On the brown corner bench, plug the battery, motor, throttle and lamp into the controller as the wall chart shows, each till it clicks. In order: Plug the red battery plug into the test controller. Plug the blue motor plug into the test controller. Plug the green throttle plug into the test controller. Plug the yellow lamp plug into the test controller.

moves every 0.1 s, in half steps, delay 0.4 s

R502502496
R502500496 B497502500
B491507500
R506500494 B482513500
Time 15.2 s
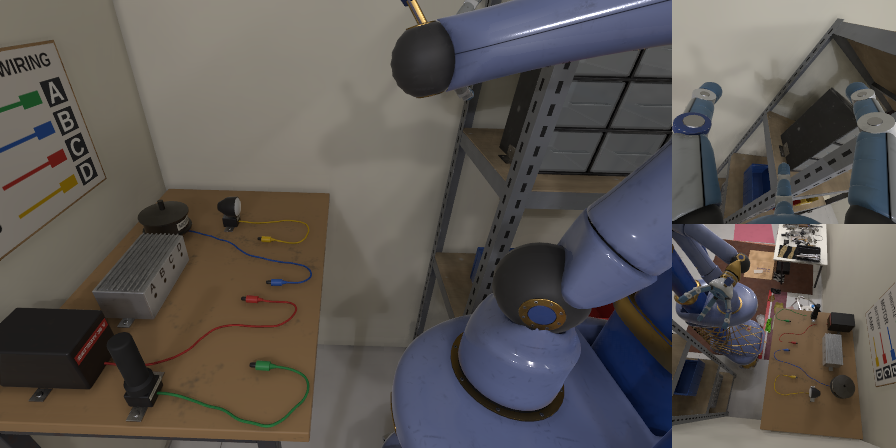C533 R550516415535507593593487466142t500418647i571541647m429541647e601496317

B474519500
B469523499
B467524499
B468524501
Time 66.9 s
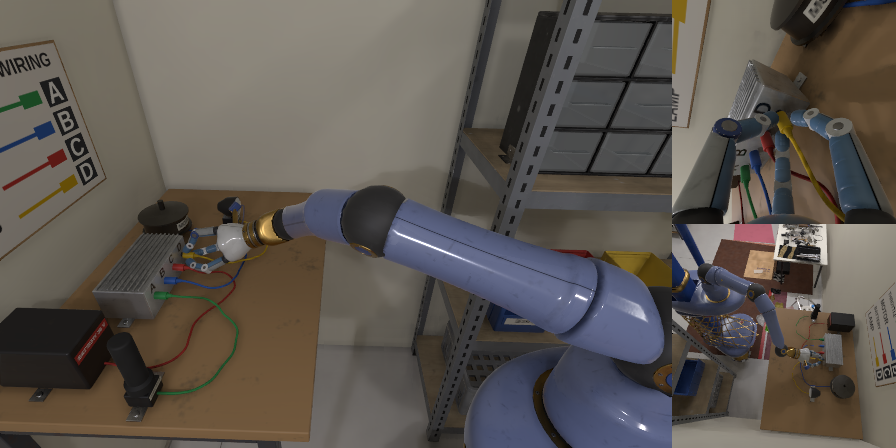C533 R422624413407538502538593499018t500484646i515509646m484507646e518562352

Rt500518491i479488486m521490486
Rt500525485i471483477m530485477
R500502500i470483477
R498502501
R496502500
R490502499
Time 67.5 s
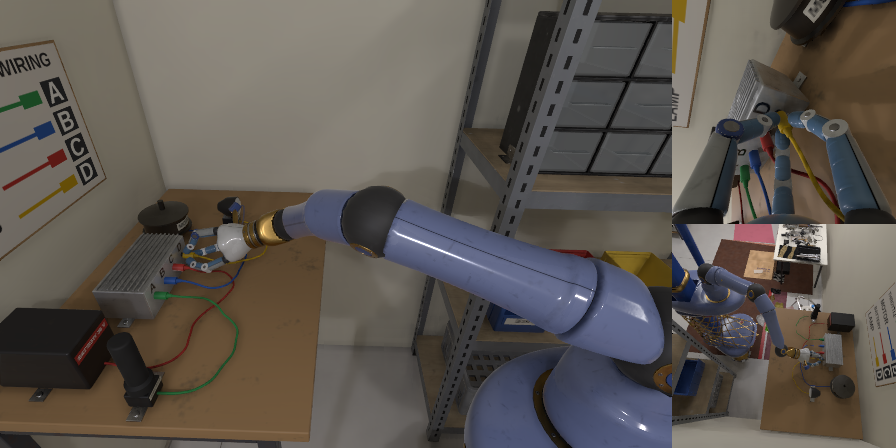C533 R422624413407537502537593499012t500486646i512507646m487505646e518562352

R485502498
R480502498
R477504497
R475504497
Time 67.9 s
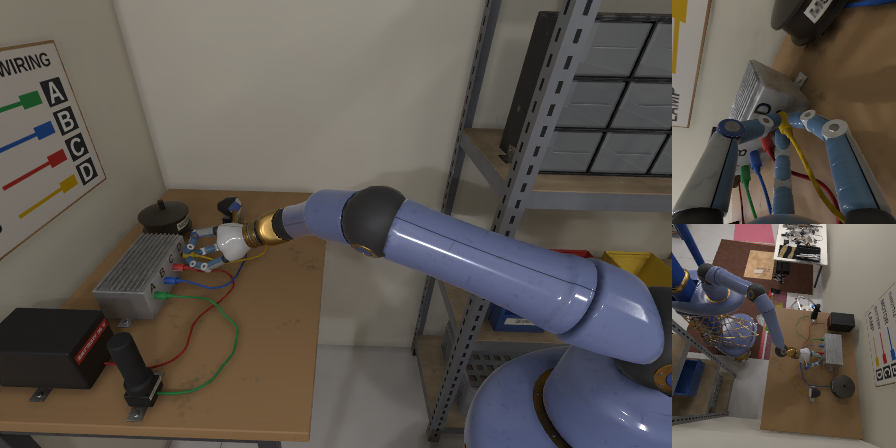C533 R422624413407538502538593499010t500488645i512507646m488505645e518562352

R473504498
hold
hold
R493506497
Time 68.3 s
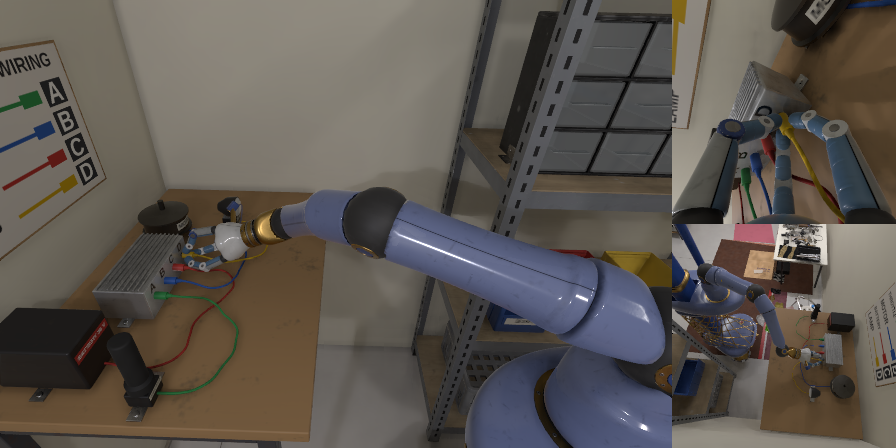C533 R421624414407538502538593499010t500489645i512508646m488505645e518563352

R505506497t500521487i472482477
R508506498t500514492i479486485m521489486
Rt500501498i494495495m506498496
R505504497t500492501i505503500m495505501
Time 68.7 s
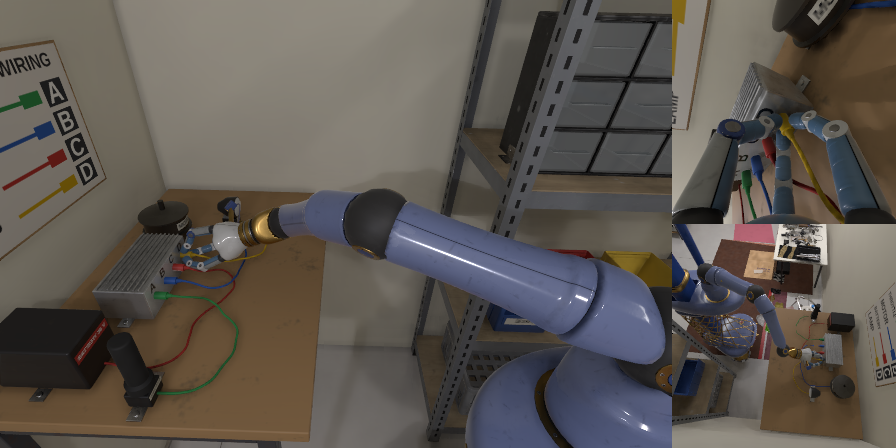C533 R420623414408538502538592499010t500489645i511509646m488506645e518563353

R506504499t500492501i506504501m493507502
R506502499t500492501i506505501m493508502e498496492
R506502499t500497501i504502501m493507502
Ri501501500m495506501
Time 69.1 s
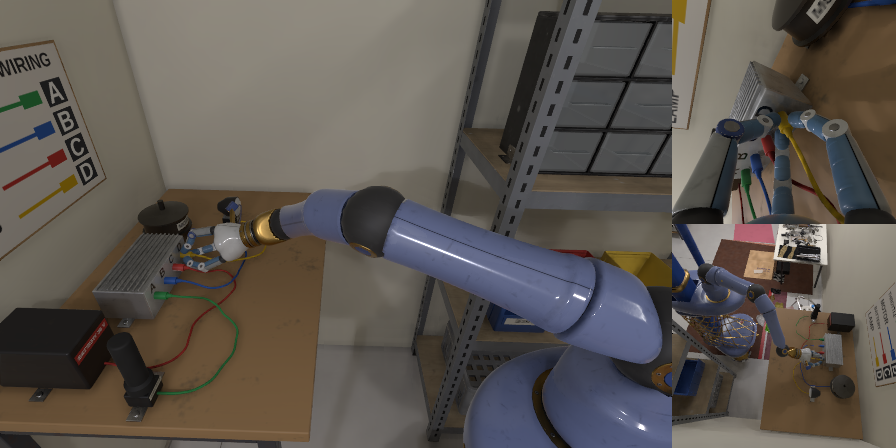C533 R421624413407538502538593499011t500487646i512507646m488504645e518562352

Rt500501500m496505501
Ri499500500
Rm497503501
R503500501
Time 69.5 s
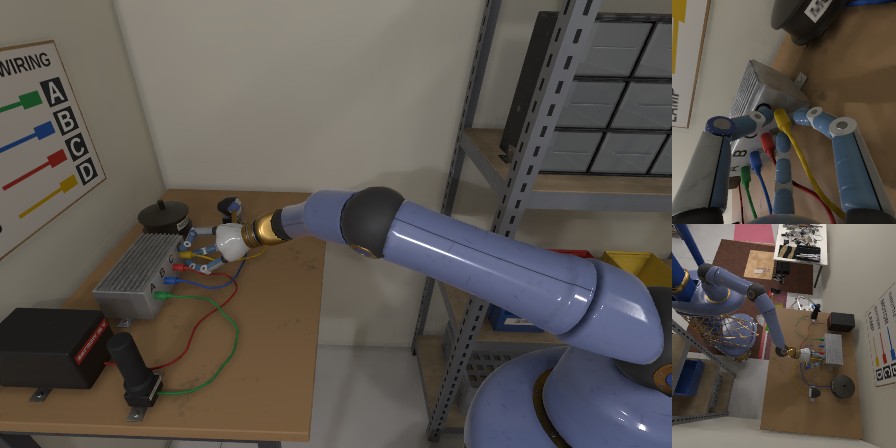C533 R422624413407538502538593499027t500478647i519511647m482510646e518562351

R511492498499502494500
R521482497499504487500t500497500i503501500m495504501
R533470489497508479500t500492500i508504500m490506500
R544460488494512471500t500487500i512507500m484509499
R550456482494512466500t500484500i515508500m479511498
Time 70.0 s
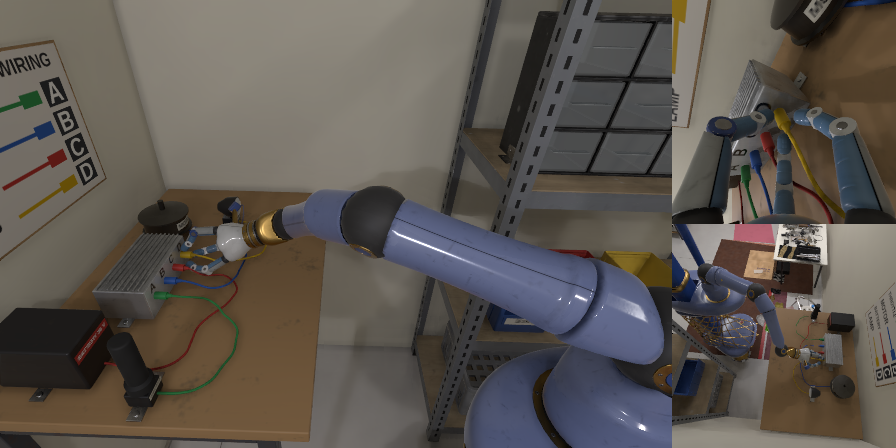C533 R423624413408538502538592499028t500479647i518511647m480512647e518562351

R553454480494512464500t500483500i516509500m486507499e507428442
R555456479493514462500t500482500i516509500m489505500
R554456477493514462500t500482500i516509500m490505501
R556456476493514462500t500482500i516509500m487507501
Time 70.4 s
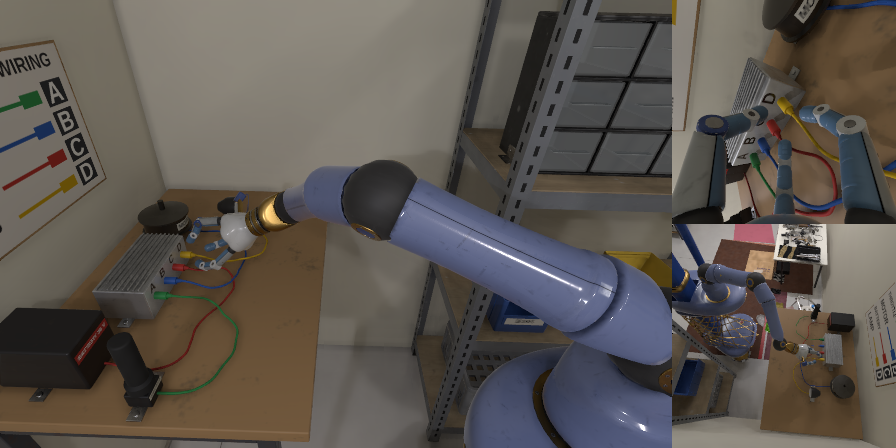C533 R429618412414550506550587494045t500471647i525514647m472518647e518550345

R556458476493514462500t500483499i516509499m485508500
R554460474493514462500t500485500i516509500m485509500
R554462477493514462500t500483500i515509500m485509500e503486458
R548466478494512466500i512507500m488507500e500494465
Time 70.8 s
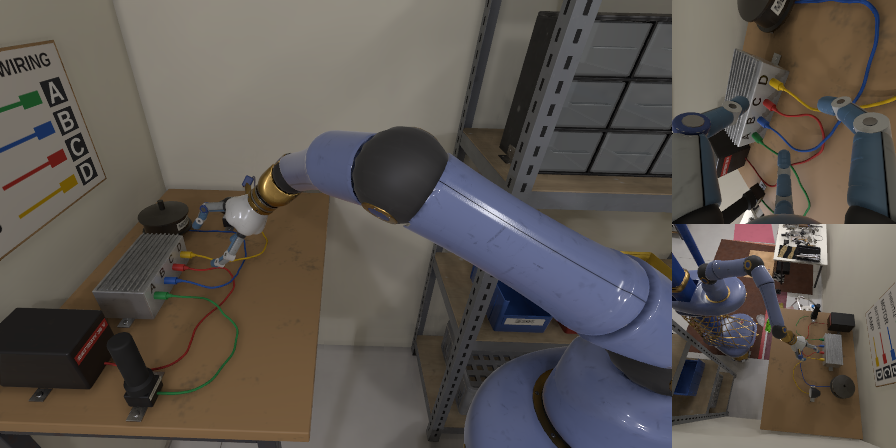C533 R442608407432572511570569483093t500445647i547527647m453527647e520536334

R538474482495510473500
R525482487498506480500t500496500
R516490492499504487500t500498500
hold
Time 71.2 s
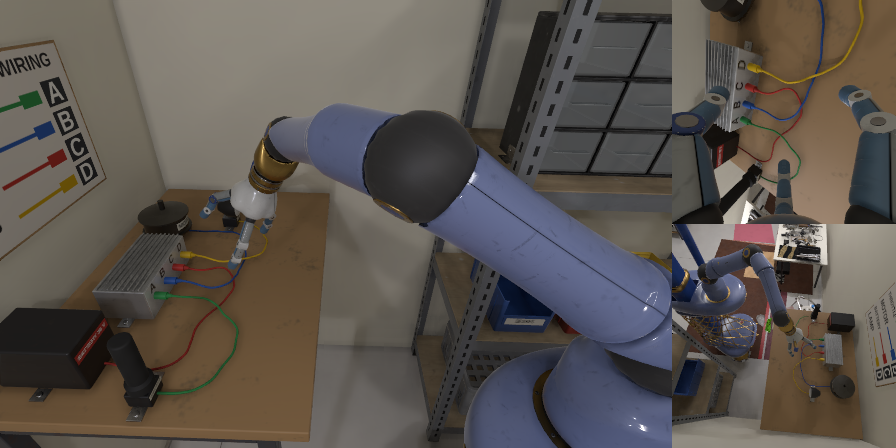C533 R455600402453587513583549472139t500423647i567538647m433539647e522530324

hold
hold
hold
hold
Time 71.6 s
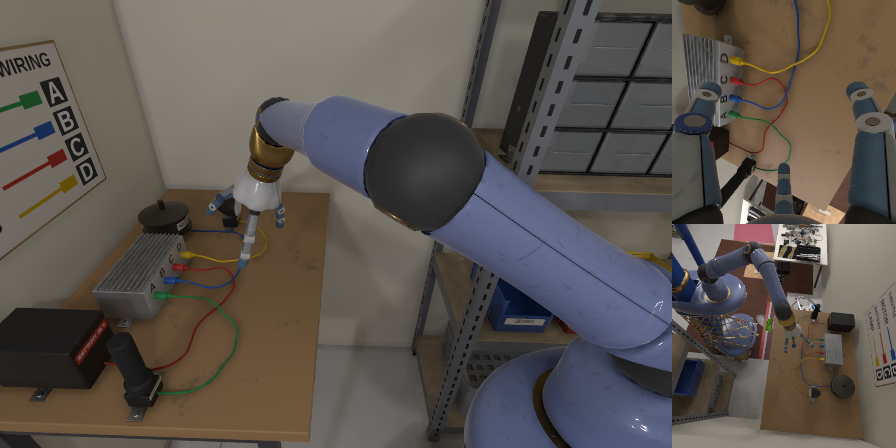C533 R460596399465593514587538467142t500418647i571541647m429541647e522529320

hold
hold
hold
hold
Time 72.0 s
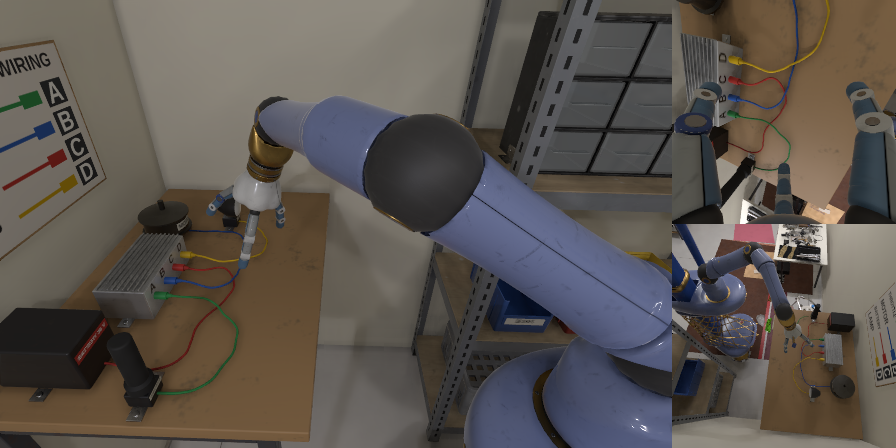C533 R460597399465593514587537467142t500418647i571541647m429541647e522529320

hold
hold
hold
hold
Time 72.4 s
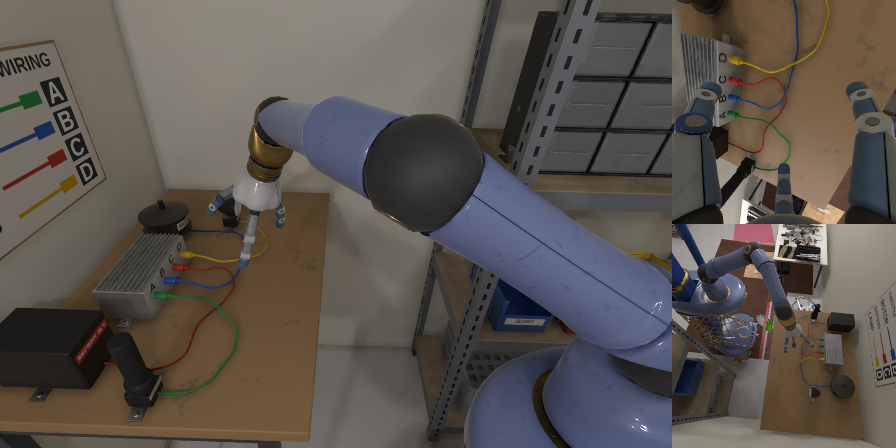C533 R460597399465593514587537467142t500418647i571541647m429541647e522529320

done
